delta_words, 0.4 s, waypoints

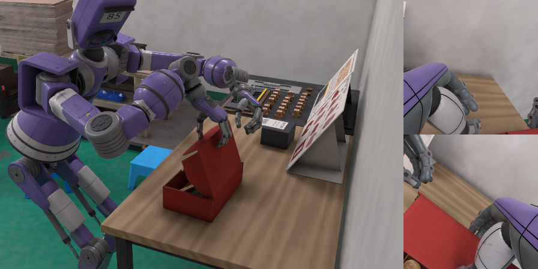R 49 562 1150, -7 100 3, 93 8 -35, 49, tips 15 15 124, 21 79 125, 4 79 125, -13 79 122. L 153 564 1252, -38 56 -74, -90 -3 44, 12, tips 16 -34 123, 21 -59 124, 4 -63 125, -12 -61 122. Base. Camera 764, 2 43 90, 100 -4 0

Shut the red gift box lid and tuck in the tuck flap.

R left 6 down 8 away 3 tipright 1 close 1t500500500i500500500m500500500r500500500 L right 15 down 7 away 2 tipaway 9 cw 12 tipright 9 close 11t501492499i500506500m500506499r500500500 B500500500
